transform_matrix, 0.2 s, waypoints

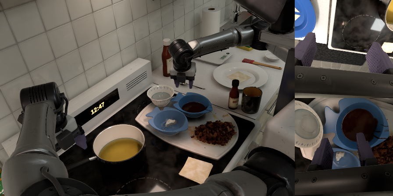R 562 -116 1075, 16 -25 -96, -84 -55 1, 46. L 431 454 1187, 0 0 -100, 21 -98 0, 94. Base. Camera -90 550 1677, 66 -48 -58, -64 -77 -10
right matrix: 0.525 -0.837 0.156 0.562 -0.799 -0.547 -0.248 -0.116 0.293 0.006 -0.956 1.075; gripper: 0.046
left matrix: 0.977 0.213 0.000 0.431 0.213 -0.977 0.000 0.454 0.000 0.000 -1.000 1.187; gripper: 0.094
base: 0.000 0.000 0.000

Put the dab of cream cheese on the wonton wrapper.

right matrix: 0.513 -0.846 0.146 0.554 -0.814 -0.534 -0.229 -0.062 0.271 -0.002 -0.962 1.061
left matrix: 0.977 0.213 0.002 0.431 0.213 -0.977 -0.001 0.455 0.001 0.001 -1.000 1.188
